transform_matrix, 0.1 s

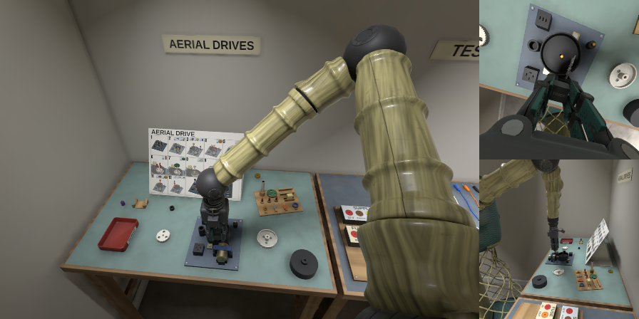R 568 -187 938, -1 -1 -100, -51 -86 1, 27. Base. Head -28 39. Camera 126 -40 1633, 69 -36 -63, -46 -89 0
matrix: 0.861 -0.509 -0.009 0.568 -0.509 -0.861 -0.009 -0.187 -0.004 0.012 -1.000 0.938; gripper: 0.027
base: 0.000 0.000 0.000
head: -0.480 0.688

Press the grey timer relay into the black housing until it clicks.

matrix: 0.847 -0.531 -0.006 0.584 -0.531 -0.847 -0.001 -0.138 -0.005 0.004 -1.000 0.936; gripper: 0.016
